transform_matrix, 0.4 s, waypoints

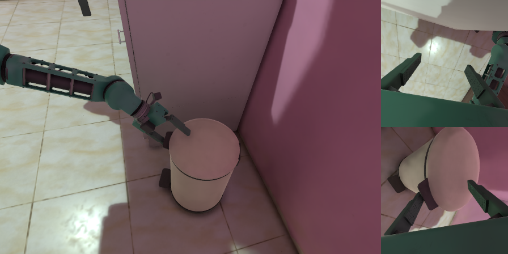R 528 -361 379, 65 -29 -70, 64 -29 71, 104. L 329 -37 694, 0 0 -100, 0 -100 0, 104. Camera 429 -802 1009, 20 59 -78, 96 -26 5
right matrix: 0.413 0.642 0.646 0.528 0.911 -0.290 -0.294 -0.361 -0.001 0.710 -0.705 0.379; gripper: 0.104
left matrix: 1.000 0.000 0.002 0.329 0.000 -1.000 0.000 -0.037 0.002 0.000 -1.000 0.694; gripper: 0.104

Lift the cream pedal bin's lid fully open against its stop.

right matrix: 0.413 0.643 0.645 0.530 0.911 -0.291 -0.294 -0.363 -0.001 0.708 -0.706 0.405
left matrix: 1.000 0.000 0.000 0.328 0.000 -1.000 0.000 -0.037 0.000 0.000 -1.000 0.694
